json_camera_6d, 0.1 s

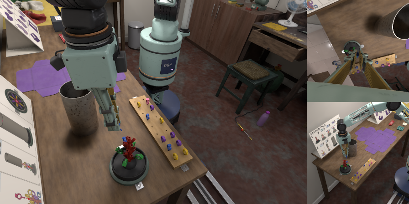R -112 55 513, 3 73 68, -6 -68 73, 10. Base. Camera 579, 8 -74 -67
{"arm": {"position": [-0.112, 0.055, 0.513], "rotation": [-0.997, 0.068, -0.024, -0.064, -0.680, 0.731], "gripper": 0.010}, "base": [0.000, 0.000, 0.000]}

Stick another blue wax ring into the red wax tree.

{"arm": {"position": [-0.132, 0.068, 0.497], "rotation": [-0.974, 0.217, -0.071, -0.202, -0.671, 0.713], "gripper": 0.000}, "base": [0.000, 0.000, 0.000]}
